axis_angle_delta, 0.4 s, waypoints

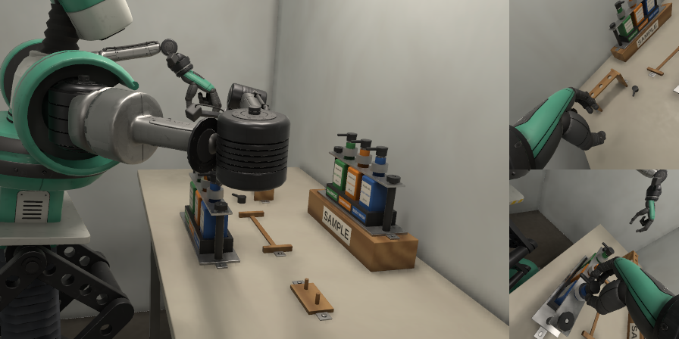R 360 -52 973, 2 5 -100, 7 100 5, 17, tips 15 31 124, 24 65 125, 5 61 125, -10 43 56, -22 42 51. L 508 389 1031, 0 0 -100, -91 42 0, 45, tips 15 -17 124, 24 -77 125, 6 -77 126, -10 -40 66, -22 -39 59. Base. Camera -92 -1017 1293, 48 84 -27, 88 -48 6

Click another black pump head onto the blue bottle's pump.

right position: -0.1 0.0 -0.4; rotation: -0.67 0.73 0.10 0.3; gripper: 3.1; thumb: 0.0 -0.8 0.0; index: 0.0 0.8 0.0; middle: 0.0 0.9 0.0; ring: 0.0 -0.2 0.2; little: 0.0 -0.1 0.1
left position: 0.0 0.0 0.0; gripper: 4.5; thumb: 0.0 0.0 0.0; index: 0.0 0.0 0.0; middle: 0.0 0.0 0.0; little: 0.0 0.0 0.0
base: -0.1 0.0 0.0
